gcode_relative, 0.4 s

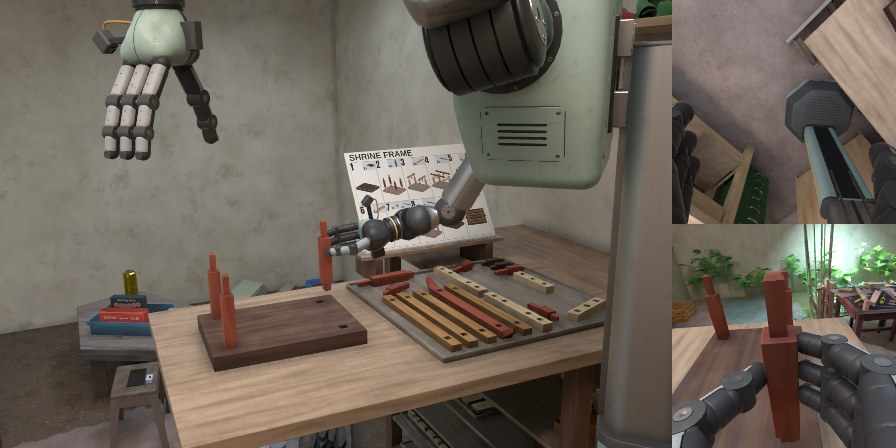R 548 -322 158, 67 72 -18, 73 -68 1, 18, tips 0 -20 144, 23 17 146, 0 16 146, -23 16 146. L 430 315 485, 0 0 -100, 0 -100 0, 126, tips 0 76 145, 23 -74 147, 0 -74 147, -23 -74 147. Base. Camera -80 901 559, 43 -87 -24, -90 -44 -3

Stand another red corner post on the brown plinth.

T1 G91 G1 X10.8 Y8.3 Z-15.6 A1.2 B-0.3 C-0.5 S4.0
